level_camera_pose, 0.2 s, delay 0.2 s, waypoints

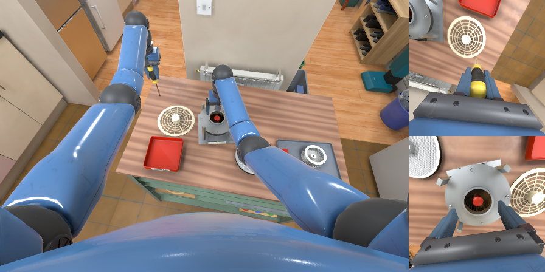R 67 717 539, 0 100 0, -100 0 -3, 92. L -227 581 636, 0 100 0, -100 0 -1, 27. Base. Head -1 61. Camera 873, 0 87 49, 100 0 0
R517679385500600500400500497092 L443645409500600500400500499027 B500500500 E500500

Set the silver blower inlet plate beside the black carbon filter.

R517679385500600500400500499092 L443646409500600500400500499000 E504497
